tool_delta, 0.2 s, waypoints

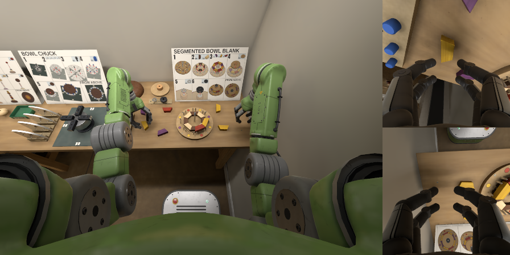R 258 577 382, -1 100 0, -100 -1 0, 28, tips 18 -22 146, 18 22 146, -18 21 146, -18 -22 146. L -261 655 402, 21 91 -35, 85 0 52, 38, tips 18 27 147, 18 -27 147, -18 -27 147, -18 27 147. Base. Head 0 60. Camera 714, 0 87 49, 100 0 0

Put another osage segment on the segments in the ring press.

R500493503501500500499t500500500i500500500m500500500r500500500 L500500500500500500501t500499500i500500500m500500500r500500500 B500500500
